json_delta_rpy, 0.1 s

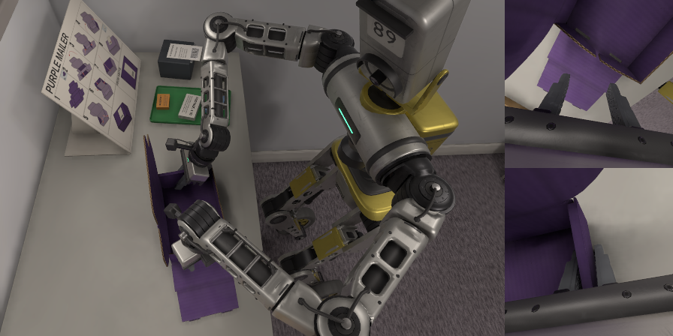R 493 -108 20, 53 -1 -85, -2 -100 0, 17. L 473 155 100, 1 0 -100, -94 -33 0, 53. Base. Camera 495 419 892, -21 -50 -84, -96 27 8

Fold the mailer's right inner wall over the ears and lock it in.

{"left": {"position": {"x": -0.1, "y": 5.8, "z": -0.3}, "rotation": {"roll": 0.0, "pitch": 0.1, "yaw": 4.1}, "grip": 0.44}}
